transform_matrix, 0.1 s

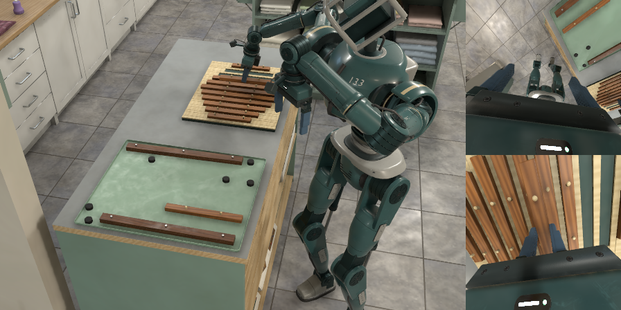R 92 -654 81, 15 -13 -98, -67 -74 0, 25. L 398 123 446, 0 0 -100, 0 -100 0, 110. Base. Camera 1110 1102 1297, -37 -68 -63, -87 49 -1
right matrix: 0.725 -0.673 0.147 0.092 -0.661 -0.740 -0.127 -0.654 0.194 -0.005 -0.981 0.081; gripper: 0.025
left matrix: 1.000 0.001 0.000 0.398 0.001 -1.000 -0.001 0.123 0.000 0.001 -1.000 0.446; gripper: 0.110
base: 0.000 0.000 0.000

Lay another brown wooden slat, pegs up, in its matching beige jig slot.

right matrix: 0.726 -0.673 0.144 0.060 -0.660 -0.740 -0.132 -0.696 0.195 0.000 -0.981 0.082; gripper: 0.000
